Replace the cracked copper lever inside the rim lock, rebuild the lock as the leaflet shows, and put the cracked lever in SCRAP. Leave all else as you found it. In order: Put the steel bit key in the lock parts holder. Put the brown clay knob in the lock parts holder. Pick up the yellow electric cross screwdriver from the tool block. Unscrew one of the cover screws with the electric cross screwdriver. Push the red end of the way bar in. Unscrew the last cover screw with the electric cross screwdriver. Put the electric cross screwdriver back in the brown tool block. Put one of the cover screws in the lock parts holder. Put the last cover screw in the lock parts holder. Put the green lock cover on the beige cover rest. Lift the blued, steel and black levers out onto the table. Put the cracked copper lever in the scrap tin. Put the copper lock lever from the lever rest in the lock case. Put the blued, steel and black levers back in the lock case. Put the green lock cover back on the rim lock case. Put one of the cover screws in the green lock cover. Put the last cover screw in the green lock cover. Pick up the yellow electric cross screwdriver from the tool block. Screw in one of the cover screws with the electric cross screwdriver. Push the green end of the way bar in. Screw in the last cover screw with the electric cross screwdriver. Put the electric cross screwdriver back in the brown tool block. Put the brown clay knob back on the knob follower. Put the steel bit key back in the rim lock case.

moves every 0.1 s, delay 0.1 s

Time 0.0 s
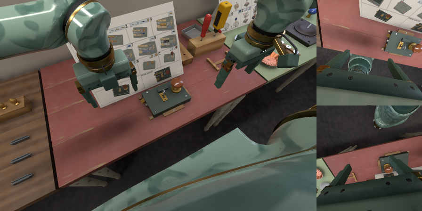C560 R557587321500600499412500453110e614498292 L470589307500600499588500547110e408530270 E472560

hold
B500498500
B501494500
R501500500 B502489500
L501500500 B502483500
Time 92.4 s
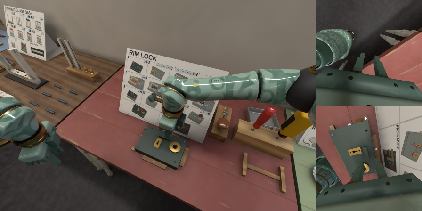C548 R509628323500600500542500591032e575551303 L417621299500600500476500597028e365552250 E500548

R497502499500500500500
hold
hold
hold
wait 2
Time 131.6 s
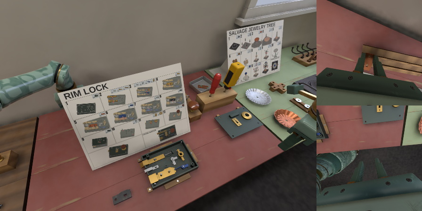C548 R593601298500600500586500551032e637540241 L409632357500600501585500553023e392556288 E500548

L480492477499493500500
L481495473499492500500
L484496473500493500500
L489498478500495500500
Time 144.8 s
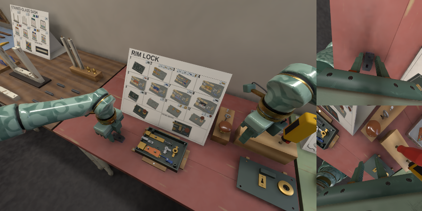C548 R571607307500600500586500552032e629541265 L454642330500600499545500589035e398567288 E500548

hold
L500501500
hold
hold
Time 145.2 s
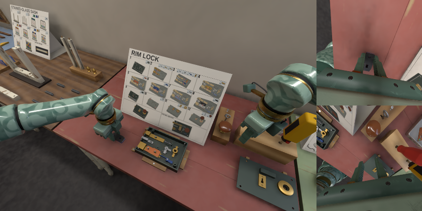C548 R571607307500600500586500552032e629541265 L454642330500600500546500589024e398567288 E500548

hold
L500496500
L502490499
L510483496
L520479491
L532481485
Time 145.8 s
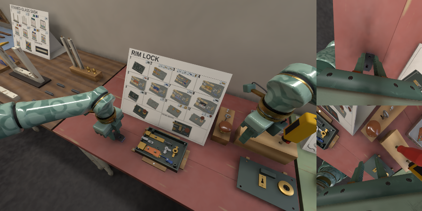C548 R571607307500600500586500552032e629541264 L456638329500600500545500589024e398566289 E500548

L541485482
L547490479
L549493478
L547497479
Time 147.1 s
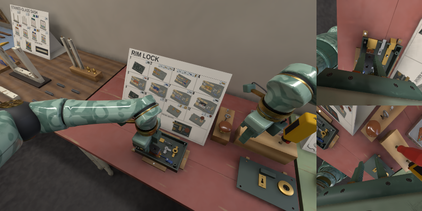C548 R571607307500600500586500552032e629541265 L491632313500600500546500589024e421569298 E500548

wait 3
L500501500
L500503500500499500500
L501504499500498500500
L501505499
L500505499500499500500
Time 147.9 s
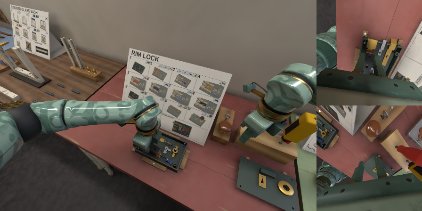C548 R571607307500600500586500552032e629541264 L492634313500600500544500590024e421569298 E500548

L500505499
L500505499
L500505500
L500505500
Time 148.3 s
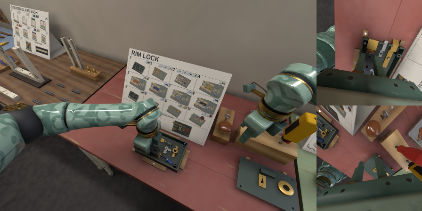C548 R571607307500600500586500552032e629541265 L492636313500600500543500590024e422571297 E500548

L500505500
L500504499
hold
hold
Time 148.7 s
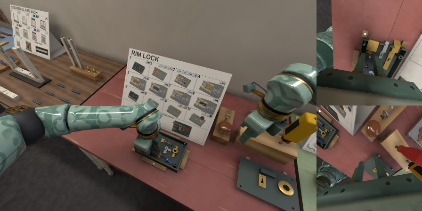C548 R571607307500600500586500552032e629541265 L492638313500600500543500590024e422572297 E500548

L500501499500500500510
L500501499500500500503
hold
L500500499
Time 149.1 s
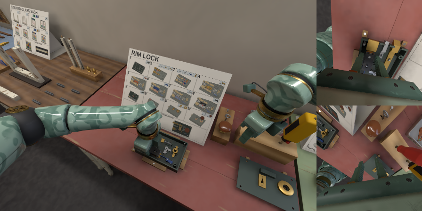C548 R571607307500600500586500552032e629541265 L492639313500600500543500590027e422572297 E500548

hold
hold
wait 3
R506500495500496500500 L500497500
R514501489500491500500 L500494500
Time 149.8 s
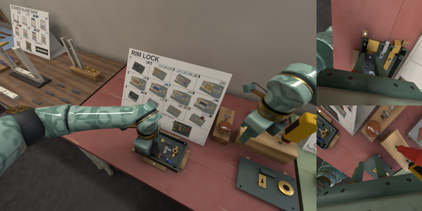C548 R572607307500600500585500553032e630541263 L492638313500600500543500590027e422572297 E500548

R526502480500484500500 L500490500
R536503473500479500500 L499487499
R541504470500475500500 L494484498500499500500
R541506470500475500500 L486483496500499500473
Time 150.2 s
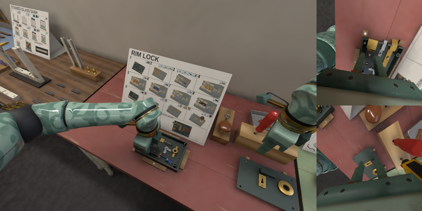C548 R585609297500600500566500575032e636541246 L491633313500600500543500590027e420569298 E500548

R535511474500479499500 L472483494500498500500
R526518480500484499500 L460483491499496500500
R514527489500491499500 L451484489499495500500e454491482
R506534497 L447485489500495500500
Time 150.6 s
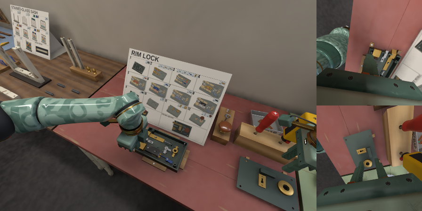C548 R597617288500600500546500589032e638542231 L476626310500600500539500592000e405564294 E500548

R502536500500499500500 L445488488500495500500
R501533500 L445490488499495501500
R500525500 L445491488499495501500
R499516499 L444493488499495500500
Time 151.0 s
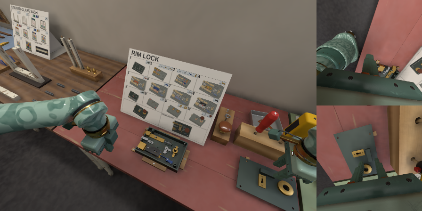C548 R597631288500600500545500590032e638544236 L452621305500600500532500595000e384559280 E500548

R499507499 L444495487499495500500
R500502499 L444497487500495501500
L446499488500495501500
L451501489499495501500
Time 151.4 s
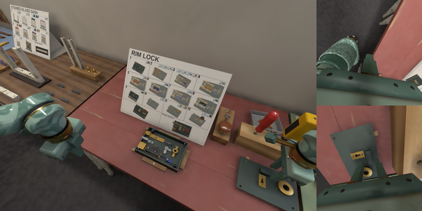C548 R597633288500600500545500589032e638544237 L429620300500600500525500597000e369552260 E500548

L463502492
L476501495500498500500
L488501497
L496500498
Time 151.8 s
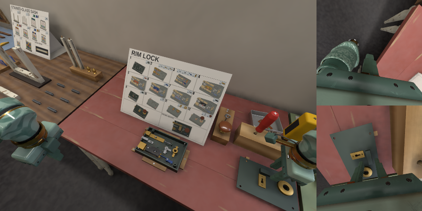C548 R597633288500600500545500589032e638544237 L417621298501600500521500598000e365549250 E500548

hold
hold
R500503500
R500507501
R501511501
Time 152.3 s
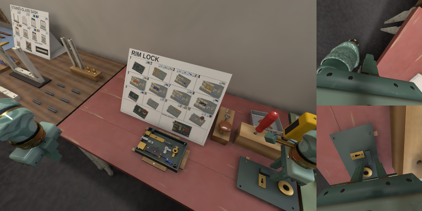C548 R597634288500600500545500589032e638545238 L417621298500600500521500598000e365549250 E500548

R501512501
R500510501
R500506500
hold
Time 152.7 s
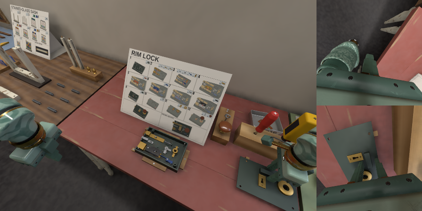C548 R597638289500600500545500589032e637546240 L417621298500600500521500598000e365549250 E500548

hold
R500500500500499499468
hold
R500500500500500500500
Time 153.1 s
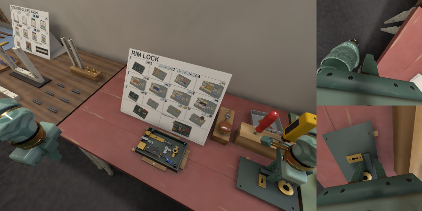C548 R598639289500600500544500590016e637546240 L417621298500600500521500598000e365549250 E500548

hold
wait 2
R500495499
R500488499
R499475500
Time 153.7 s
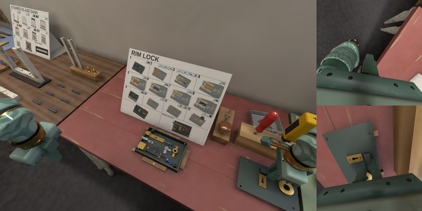C548 R598637288501600500544499590016e637546239 L417621298500600500521500598000e365549250 E500548

R499464500
R499456499
R498453499
R495455501
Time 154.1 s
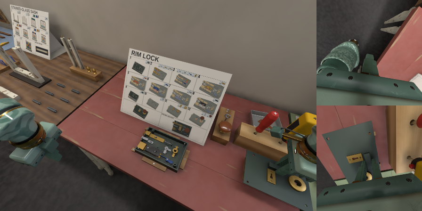C548 R598623288501600500544499590016e638543234 L417621298500600500521500598000e365549250 E500548

R490461504
R478474510
R467487516
R456498518e491499550
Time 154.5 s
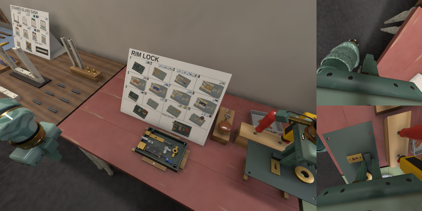C548 R589609293501600500545499589016e637542240 L417621298500600500521500598000e365549250 E500548

R450505516e485499556
R448507513e479502557
R447509510e474506555
R447510511e469509553
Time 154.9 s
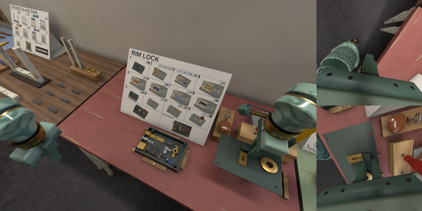C548 R570612298501600501545499589016e632542258 L417621298500600500521500598000e365549250 E500548

R447510512e465511550
R447510513e461511547
R447509515e457511543
R448509515e455511538
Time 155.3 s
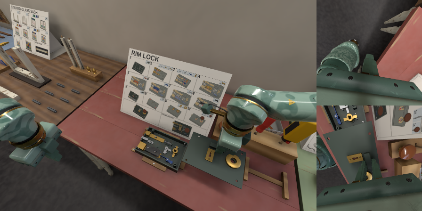C548 R545618304501600500545499589016e613548284 L417621298500600500521500598000e365549250 E500548

R448509515
R448510515
R447509516
R447509516
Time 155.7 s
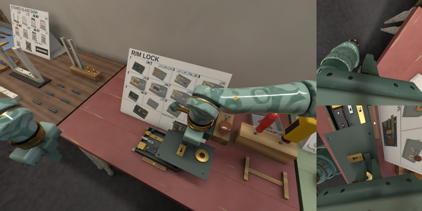C548 R523623311501600500545499589016e593553297 L417621298500600500521500598000e365549250 E500548

R448509515
R450509515
R454508514
R464505510
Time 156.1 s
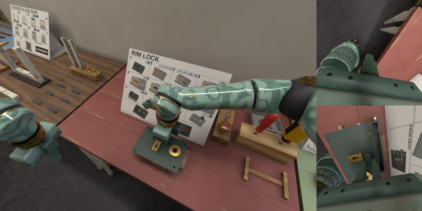C548 R505628317501600500545499590016e576556302 L417621298500600500521500598000e365549250 E500548

R477502507
R489500503
R497499501499500501500
hold
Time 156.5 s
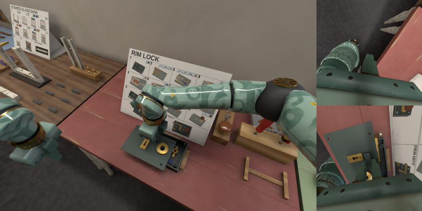C548 R496630319500600501545499590016e565558303 L417621298500600500521500598000e365549250 E500548

hold
hold
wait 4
R506497500
R512497501
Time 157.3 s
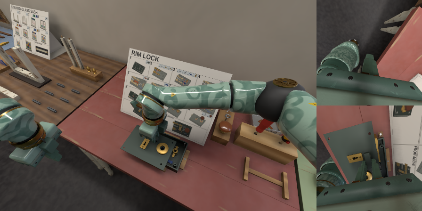C548 R496630319500600500545500590016e565558303 L417621298500600500521500598000e365549250 E500548

R520498502
R525498503
R523500503
R518501503
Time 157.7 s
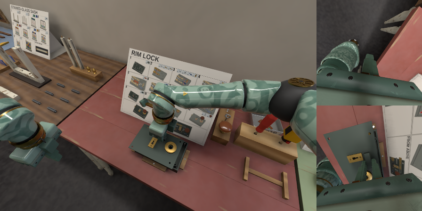C548 R506630321500600500545500590016e574557302 L417621298500600500521500598000e365549250 E500548

R510502501
R503502500
R500501499
hold
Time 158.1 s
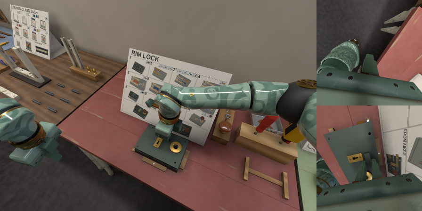C548 R509632321500600500545500590016e576558301 L417621298500600500521500598000e365549250 E500548

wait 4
R500500499
R500502499
R500504499
R500503499
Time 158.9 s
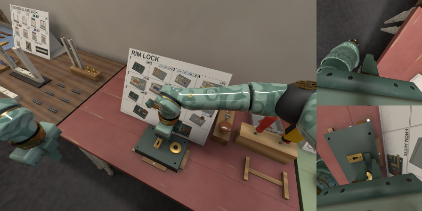C548 R508633321500600500545500590016e576559301 L417621298500600500521500598000e365549250 E500548

R501503499
R500503499
R500498500500500500500
hold
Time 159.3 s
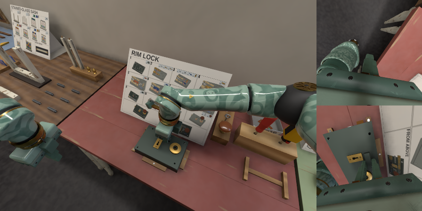C548 R508634321500600499545501590016e576559301 L417621298500600500521500598000e365549250 E500548

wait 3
R500498499
hold
R500498499500499500500
R500499499
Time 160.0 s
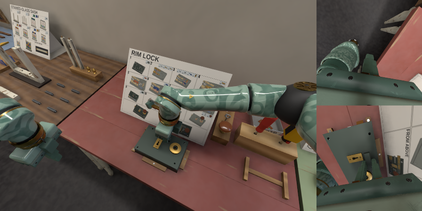C548 R508634321500600500545500590016e576559301 L417621298500600500521500598000e365549250 E500548

R500500499
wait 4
R501500499
hold
R500499499
hold
R499499499
R499499500
R500499501
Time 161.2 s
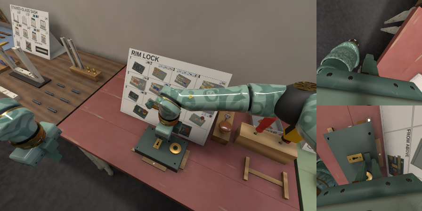C548 R508634321500600500544500590016e576559301 L417621298500600500521500598000e365549250 E500548

R501499502
hold
R502499500
R502499499
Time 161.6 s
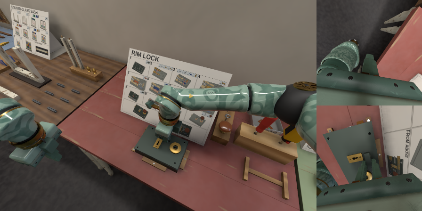C548 R509634321500600500544500590016e576559301 L417621298500600500521500598000e365549250 E500548

R501499498
R500499498
R500498499
R500498500
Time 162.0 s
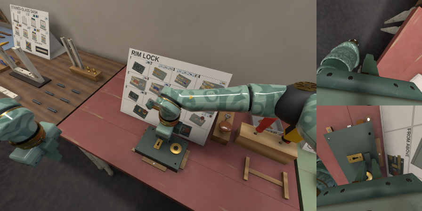C548 R509634321500600500544500590016e576559301 L417621298500600500521500598000e365549250 E500548

R500499500
R500500500
hold
R501500500500500500500
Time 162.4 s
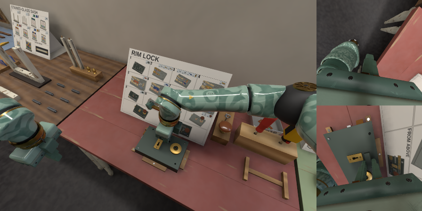C548 R509635321500600500544500590016e576559301 L417621298500600500521500598000e365549250 E500548

R501499499500500499500
R501500499501500498500
hold
R500500500500500499500
